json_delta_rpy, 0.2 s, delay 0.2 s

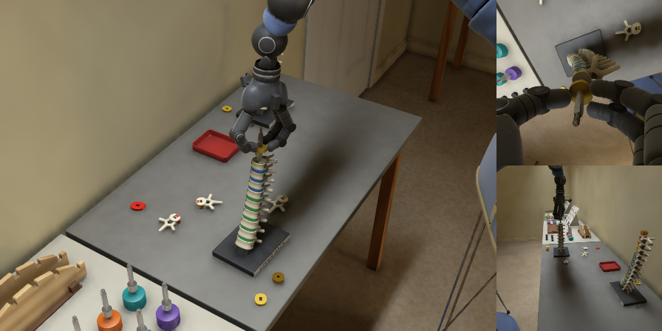R 692 -70 304, 5 14 -99, -78 -61 -13, 20, tips 0 -21 159, 15 22 160, -15 20 160. Base. Camera 597 1093 1183, 8 -78 -62, -99 -11 0

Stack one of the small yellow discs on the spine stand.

{"arm": {"position": {"x": 0.4, "y": 0.8, "z": -7.4}, "rotation": {"roll": 0.6, "pitch": -0.3, "yaw": 0.0}, "grip": 0.03}}
